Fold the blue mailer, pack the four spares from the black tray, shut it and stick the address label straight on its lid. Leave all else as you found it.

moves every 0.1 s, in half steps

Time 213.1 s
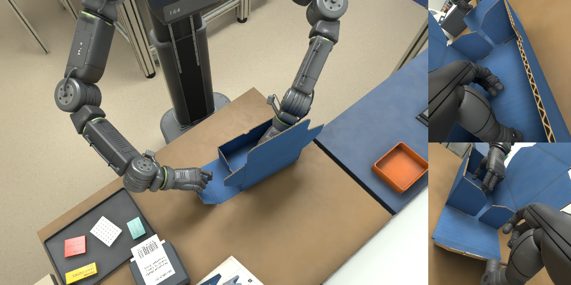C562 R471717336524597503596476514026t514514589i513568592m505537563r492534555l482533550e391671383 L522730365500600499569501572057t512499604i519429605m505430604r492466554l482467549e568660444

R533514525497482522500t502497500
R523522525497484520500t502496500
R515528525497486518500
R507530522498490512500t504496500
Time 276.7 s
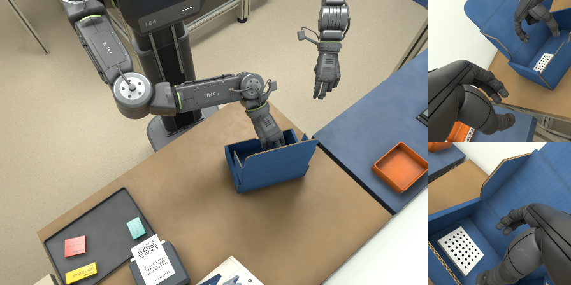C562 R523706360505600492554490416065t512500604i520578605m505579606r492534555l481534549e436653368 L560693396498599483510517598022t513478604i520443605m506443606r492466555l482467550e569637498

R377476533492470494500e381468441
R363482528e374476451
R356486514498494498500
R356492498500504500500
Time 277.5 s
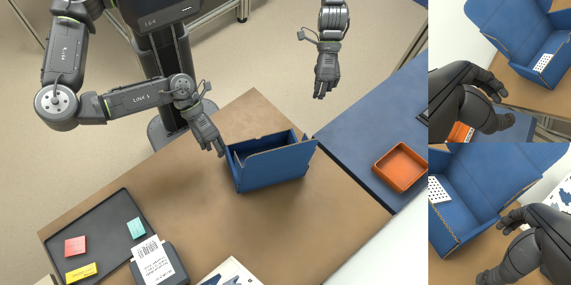C562 R479703358508599489556486418065t512500604i520578605m505579606r492534555l481534549e394648358 L560693396498599483510517598022t513478604i520443605m506443606r492466555l482467550e569637498

R373506431502514502500e375480519
R377508427502514502500e381474525
R377508425502514502500
R379506423502514502500
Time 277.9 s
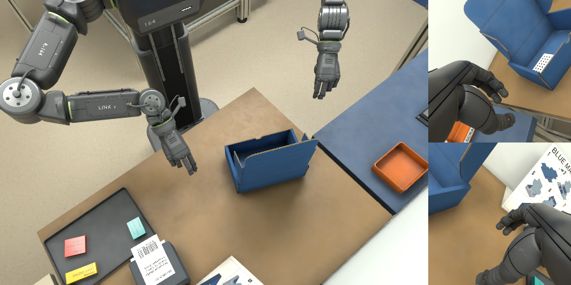C562 R460704346507599490549488414065t512500604i520578605m505579606r492534555l481534549e374644362 L560693396498599483510517598022t513478604i520443605m506443606r492466555l482467550e569637498

R379506423502514502500
R379506423502514502500
R379506425502514502500
R379506425502514502500
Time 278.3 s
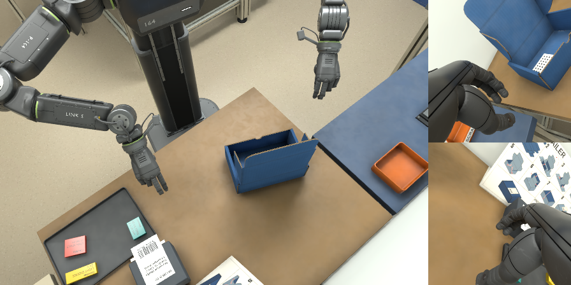C562 R440706333505599491543489410065t512500604i520578605m505579606r492534555l481534549e358641370 L560693396498599483510517598022t513478604i520443605m506443606r492466555l482467550e569637498

R379506425502514502500e436476545
R379506423500514500500
R379506423500514500500
R379508425502514500500
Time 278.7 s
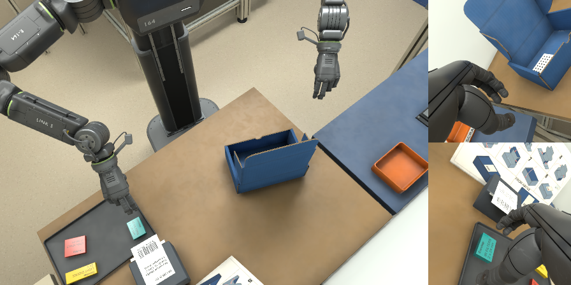C562 R420707321504600491536491407065t512500604i520578605m505579606r492534555l481534549e348638377 L560693396498599483510517598022t513478604i520443605m506443606r492466555l482467550e569637498

R379506425502514502500
R379506425502514502500
R379504425500514502500
R381506425500514502500
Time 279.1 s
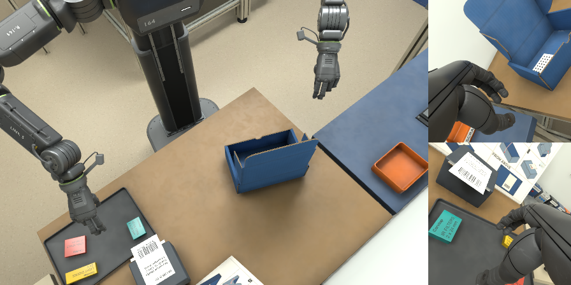C562 R401708308503600493529492405065t512500604i520578605m505579606r492534555l481534549e343637382 L560693396498599483510517598022t513478604i520443605m506443606r492466555l482467550e569637498

R381508425500512502500
R385518429502512502500
R397534434506512502500e521504477
R428562453510510504500e537510464
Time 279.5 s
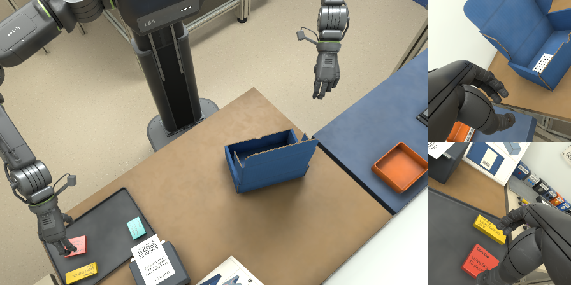C562 R383712297502600496522495403065t512500604i520578605m505579606r492534555l481534549e343637381 L560693396498599483510517598022t513478604i520443605m506443606r492466555l482467550e569637498

R459578472510506504500
R482564489508502504500
hold
hold
